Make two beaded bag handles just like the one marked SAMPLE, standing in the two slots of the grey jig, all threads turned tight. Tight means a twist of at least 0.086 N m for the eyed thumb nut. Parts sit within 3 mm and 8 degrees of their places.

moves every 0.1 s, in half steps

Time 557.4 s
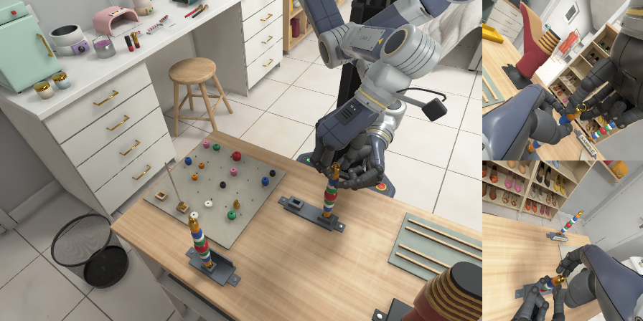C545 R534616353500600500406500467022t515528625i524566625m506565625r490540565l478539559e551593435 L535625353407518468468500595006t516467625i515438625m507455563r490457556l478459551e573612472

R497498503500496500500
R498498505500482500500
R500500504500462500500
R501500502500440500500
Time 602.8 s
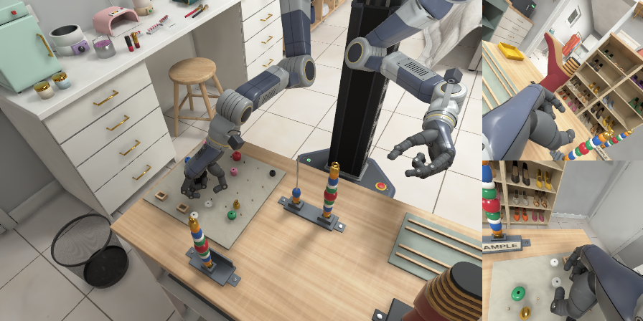C545 R461654369508596474404500471019t517523606i517571607m506543574r490540566l479540559e527620454 L568620356407518468468500595021t516479625i515428625m507456574r490460566l478461560e581619470

R497530493
R496532495
R499530498
R503522501
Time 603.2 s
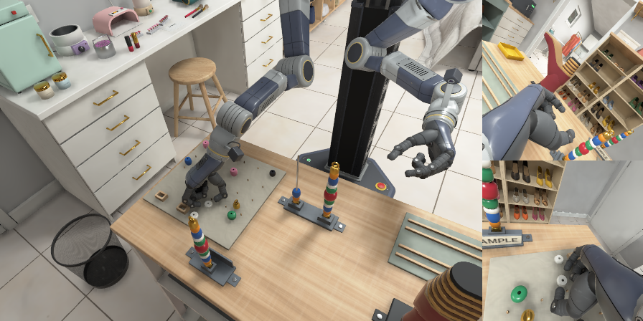C545 R460661368508596474404500471019t517523606i517571607m506543574r490540566l479540559e526620454 L568620356407518468468500595021t516479625i515428625m507456574r490460566l478461560e581619470

R501510502
R501502502
hold
Rt500504500i500496500
Ri500495500
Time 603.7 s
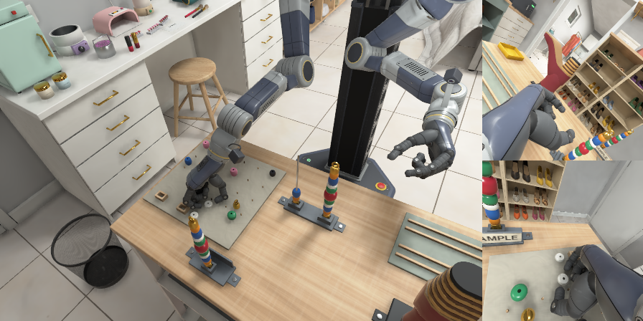C545 R460662368508596474404500471018t517523606i517570607m506543574r490540566l479540559e526620455 L568620356407518468468500595021t516479625i515428625m507456574r490460566l478461560e581619470

Rt501504500
Ri501495500
Rt501502500i501495500
Rt500502500
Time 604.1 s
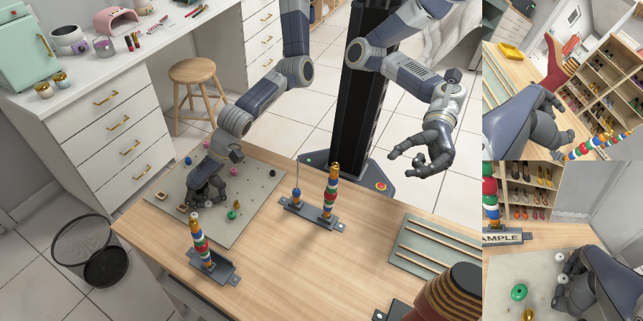C545 R460662368508596473404500471011t518528606i518564608m506543574r490540566l479540559e526620455 L568620356407518468468500595021t516479625i515428625m507456574r490460566l478461560e581619470

Rt500503500i500495500
Rt500503500i500495500
Rt500503500i500495500
Rt500501499i500499499
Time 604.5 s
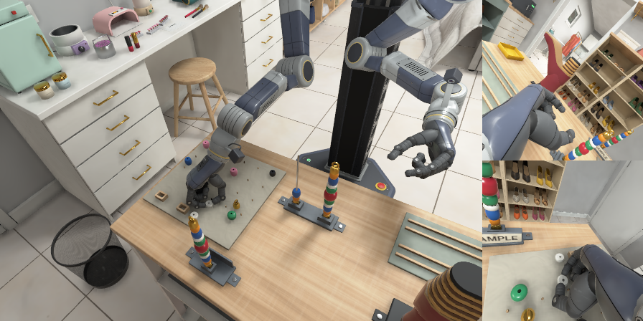C545 R460662368508596473404500471007t518530607i518561608m506543574r490540566l479540559e526620454 L568620356407518468468500595021t516479625i515428625m507456574r490460566l478461560e581619470

Rt500503498i501497498m500500497r500500497l500500498
Ri501497497
Rt500505498i501495498m500500497r500500497l500500497
Rt500504498m500500497r500500497
Rm500500497l501501498
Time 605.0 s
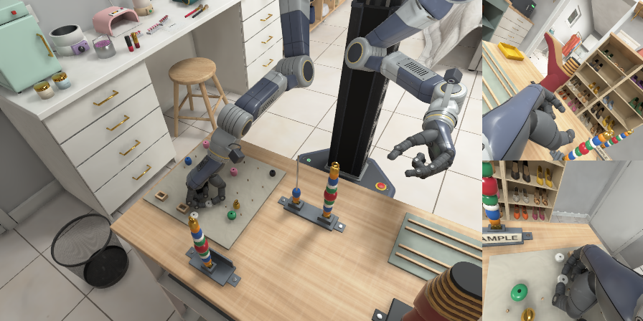C545 R460662368508596473404500471007t518531607i518561608m506544570r490540562l479540556e526620454 L568620356407518468468500595021t516479625i515428625m507456574r490460566l478461560e581619470

Rm500500497r500500497l501501498
hold
R501496502m500500497r500501498l500500498
R501478502
R503454501
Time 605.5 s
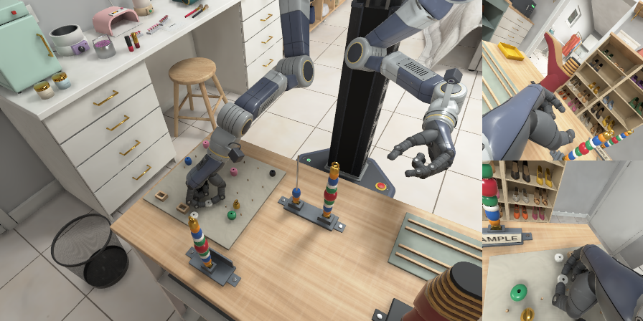C545 R460660368508596473404500471007t518531607i518561609m506544566r490541559l479541553e526620454 L568620356407518468468500595021t516479625i515428625m507456574r490460566l478461560e581619470

R515430500i501494497m500501499r500501499l500501499
R531418502500496500500
R552424505500492500500
R569436506499490498500
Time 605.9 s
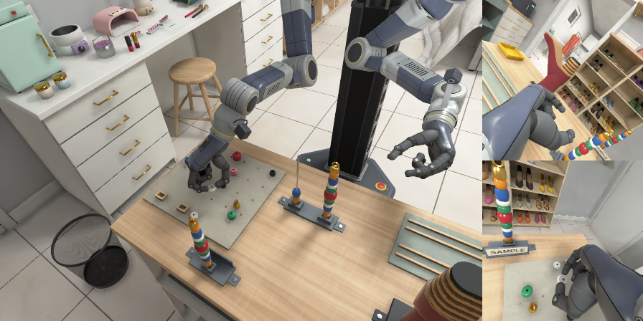C545 R467644368508596473405499469007t518531607i518561609m506544565r490542558l478541552e529619453 L568620356407518468468500595021t516479625i515428625m507456574r490460566l478461560e581619470

R580442504499488498500e535504505
R581444504497488499500
R582446505499488498500
R582446505499488498500
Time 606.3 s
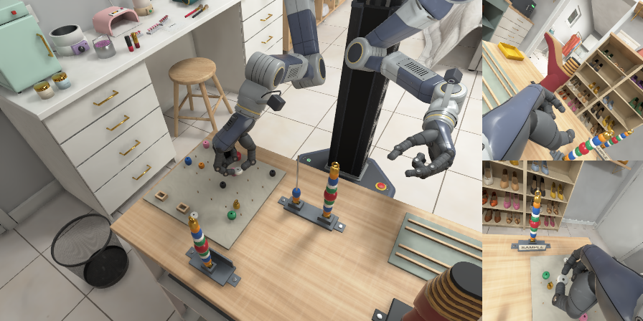C545 R485631369511596473408500460007t518531607i518561609m506545565r490542558l478541552e536620455 L568620356407518468468500595021t516479625i515428625m507456574r490460566l478461560e581619470

R580444506499488498500
R580444506499488498500
R581444504497488499500
R581448502497488499500
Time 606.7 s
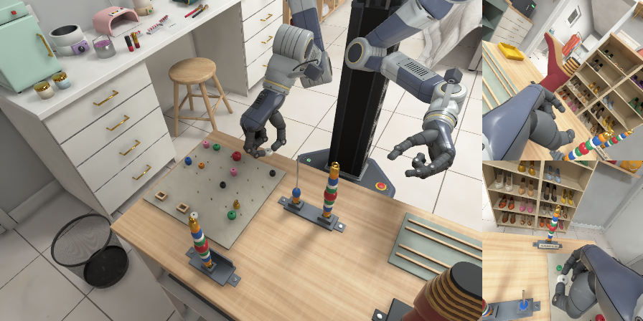C545 R503619370514595472412499452007t518531607i518561609m506545565r490542558l478541552e541619455 L568620356407518468468500595021t516479625i515428625m507456574r490460566l478461560e581619470

R569464489499490498500
R555478476500494500500
R537494470
R525502471
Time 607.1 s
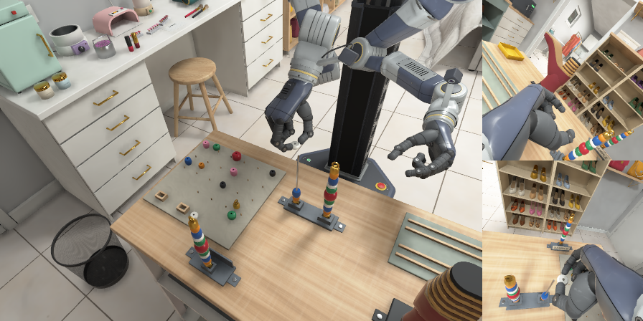C545 R515614366516595473414499448007t518531607i518561609m506545565r490542558l478541552e545616452 L568620356407518468468500595021t516479625i515428625m507456574r490460566l478461560e581619470

R513504484
hold
R499498503
hold
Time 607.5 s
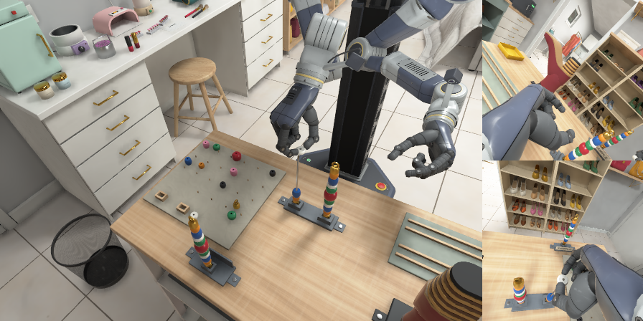C545 R517615364516595473415499448007t518531607i518561609m506545565r490542558l478541552e545615451 L568620356407518468468500595021t516479625i515428625m507456574r490460566l478461560e581619470

hold
hold
hold
R499500503
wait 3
R499502503
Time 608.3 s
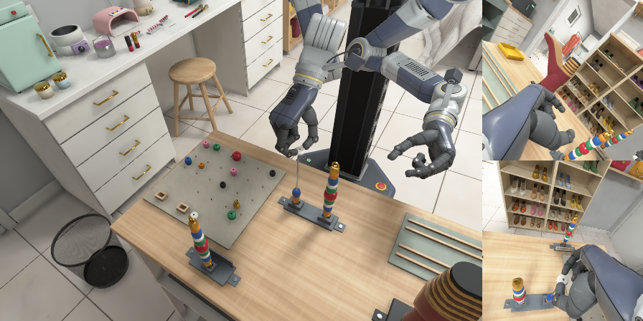C545 R517615363516595473415499448007t518531607i518561609m506545565r490542558l478541552e545615451 L568620356407518468468500595021t516479625i515428625m507456574r490460566l478461560e581619470

R497508503
R499510503t499503499r500501499
R501508502
R501510502
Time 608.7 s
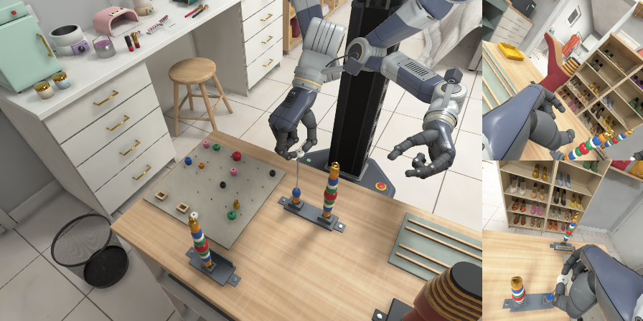C545 R516617363516595473415499448007t518530608i518561608m506545565r490542557l478541552e545616452 L568620356407518468468500595021t516479625i515428625m507456574r490460566l478461560e581619470

R501510502
R501510502
R501508502
R500508504
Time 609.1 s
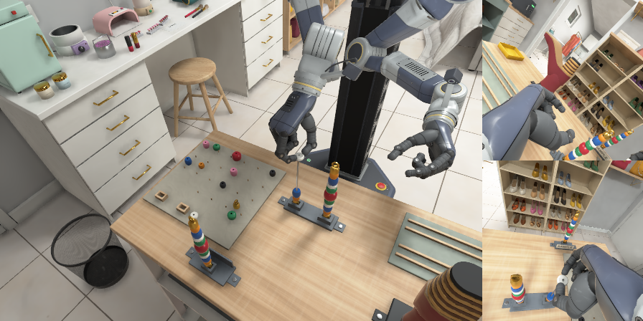C545 R516619363516595473415499448007t517530608i518561608m506545565r490543557l478541552e545617453 L568620356407518468468500595021t516479625i515428625m507456574r490460566l478461560e581619470

R500506504
R501502502
hold
hold
hold
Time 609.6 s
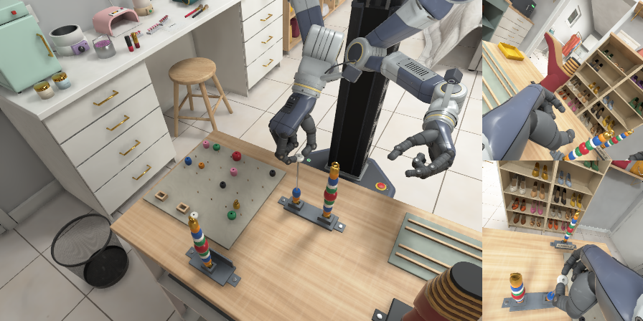C545 R516620364516595473414499448007t517530608i518561608m506545565r490543557l478541552e545618454 L568620356407518468468500595021t516479625i515428625m507456574r490460566l478461560e581619470

R501516502
R501538502
R499560503
R499574503
